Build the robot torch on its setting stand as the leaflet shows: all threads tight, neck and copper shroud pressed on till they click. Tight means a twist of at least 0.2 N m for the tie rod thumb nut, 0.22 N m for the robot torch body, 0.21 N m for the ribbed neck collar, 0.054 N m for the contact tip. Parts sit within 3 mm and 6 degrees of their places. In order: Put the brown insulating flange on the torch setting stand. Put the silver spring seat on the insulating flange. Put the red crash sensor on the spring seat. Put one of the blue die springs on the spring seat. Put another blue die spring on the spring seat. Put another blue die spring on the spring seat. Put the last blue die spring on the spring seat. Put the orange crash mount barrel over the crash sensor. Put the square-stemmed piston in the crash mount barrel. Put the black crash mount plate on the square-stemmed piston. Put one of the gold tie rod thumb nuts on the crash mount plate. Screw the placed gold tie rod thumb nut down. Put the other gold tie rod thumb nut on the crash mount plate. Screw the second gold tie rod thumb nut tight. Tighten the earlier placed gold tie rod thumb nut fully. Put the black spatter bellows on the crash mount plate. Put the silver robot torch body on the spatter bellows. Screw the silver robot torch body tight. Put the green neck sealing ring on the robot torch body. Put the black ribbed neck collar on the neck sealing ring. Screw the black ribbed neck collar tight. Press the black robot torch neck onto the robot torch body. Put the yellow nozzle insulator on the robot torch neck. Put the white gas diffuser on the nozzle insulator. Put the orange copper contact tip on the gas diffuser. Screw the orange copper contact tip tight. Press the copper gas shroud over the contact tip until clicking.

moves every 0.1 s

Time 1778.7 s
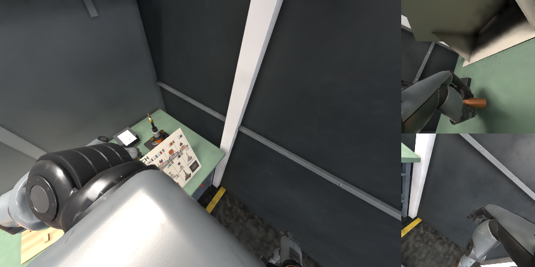C551 R576677242500600500564500576096t517487622i529606623m506607625r482607621e520602150 L402686351503589545402510486009t516472623i525439625m506455564r486458557e397589265 E540552

L497502497512514499500
L497502498509511499500
L498501499507508499500
hold
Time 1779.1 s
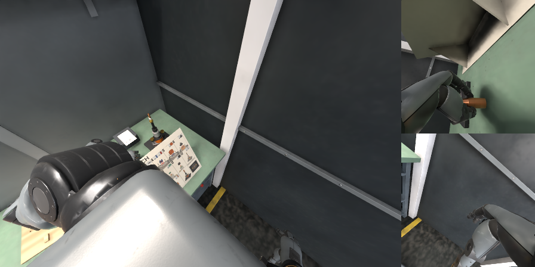C551 R576677242500600500564500576096t517487622i529606623m506607625r482607621e520602150 L402687351513581557401513505009t516472624i525439625m506455564r486458557e401594267 E540552

L500500500
hold
hold
hold
L500500499503500499500
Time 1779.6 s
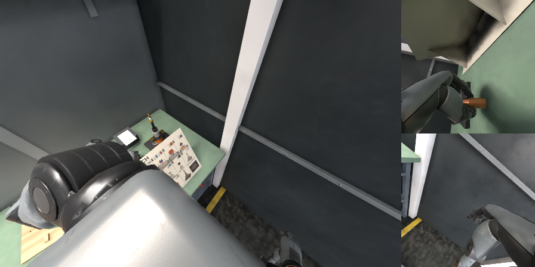C551 R576677242500600500564500576096t517487622i529606623m506607625r482607621e520602150 L401687351514581557401513505009t516472624i525439625m506455564r486458557e401594267 E540552

L500501498506500499500
L500501498507500499500
L499501499506500499500
L500501499505500498500t503491498i499508497
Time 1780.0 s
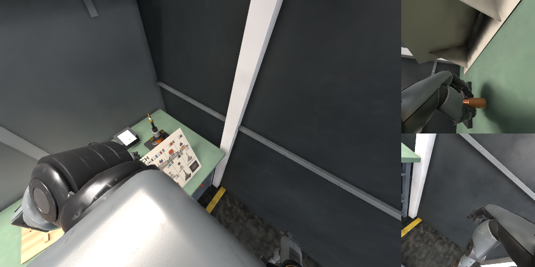C551 R576677242500600500564500576096t517487622i529606623m506607625r482607621e520602150 L401687351515575564401514507009t516472623i525439625m506455564r486458557e403597266 E540552

L500501500505500499500
hold
L500500500500500500500
hold
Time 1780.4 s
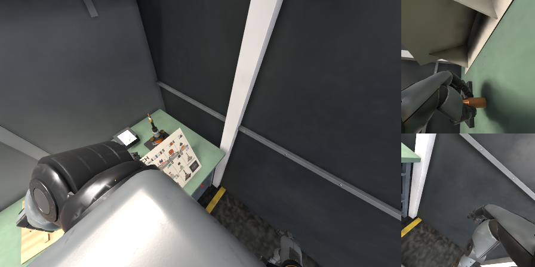C551 R576677242500600500564500576096t517487622i529606623m506607625r482607621e520602150 L401687351516572568401515507009t517472624i525439625m506455564r486458557e404598265 E540552

hold
hold
hold
hold
Lt501493499i499507498
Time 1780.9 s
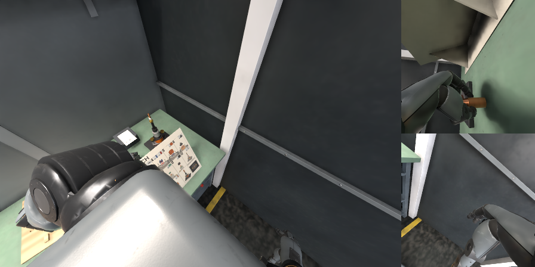C551 R576677242500600500564500576096t517487622i529606623m506607625r482607621e520602150 L401687351516572567401515507009t517472624i525439625m506455564r486458557e404598265 E540552

L500500500501500500500t501497499i500503499
Lt500501500i500499500
Li500499500
Lt500501500i500498500
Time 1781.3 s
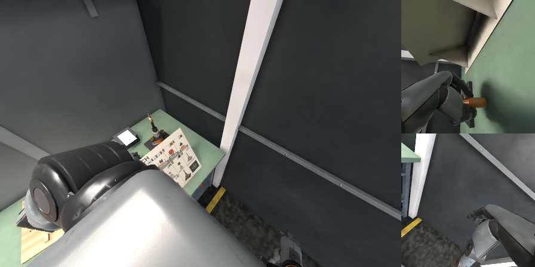C551 R576677242500600500564500576096t517487622i529606623m506607625r482607621e520602150 L401687351516572568401515507011t517474624i525437625m506455564r486458557e404598265 E540552

Lt500502500i500498500
Lt500505500i500495500m500500501
Lt500507500i501492500m500501505r500501504
Lt500505500m500502507r500502506
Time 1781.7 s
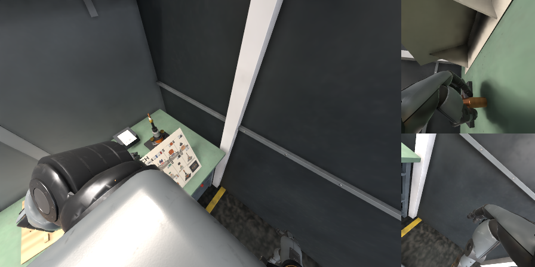C551 R576677242500600500564500576096t517487622i529606623m506607625r482607621e520602150 L401687351516572568401515507018t517478624i525432625m506455565r487458558e404598265 E540552

Lt500502500m500501507r500502507
Lm500500506r500501505
Lt500499500i500499500r500500503
Lr500500502
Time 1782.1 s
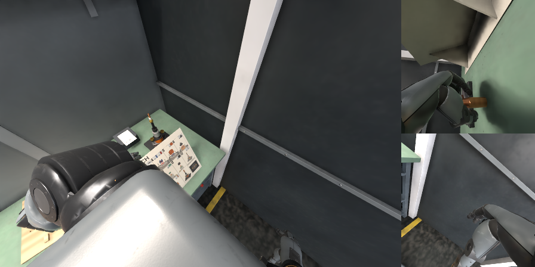C551 R576677242500600500564500576096t517487622i529606623m506607625r482607621e520602150 L401687351516572568401515507021t517480624i526428625m506456574r487460566e404598265 E540552

Lm500500501
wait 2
L500494501495501501500
L500487502490502502500
L501485502487502503500
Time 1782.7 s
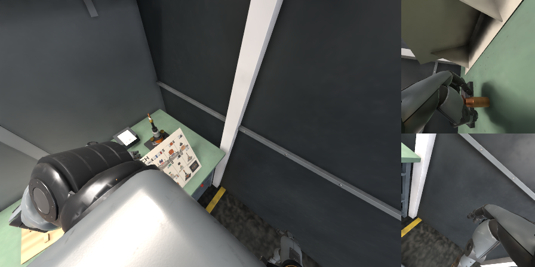C551 R576677242500600500564500576096t517487622i529606623m506607625r482607621e520602150 L401685351516577562401514508021t517479624i526428625m506456575r487460566e401595265 E540552

L501485502485502504500
L501485503484502504500
L500486503483501504500
L500488503483501504500
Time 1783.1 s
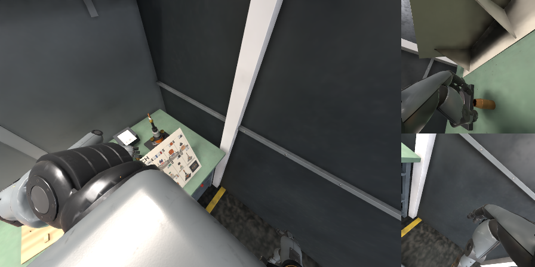C551 R576677242500600500564500576096t517487622i529606623m506607625r482607621e520602150 L401679351512590542401509507021t517479624i526428625m506456575r487460566e395586269 E540552

L501489503484502505500e491480522
L502491504484502505500
L501495504484502504500
L501498503485502504500
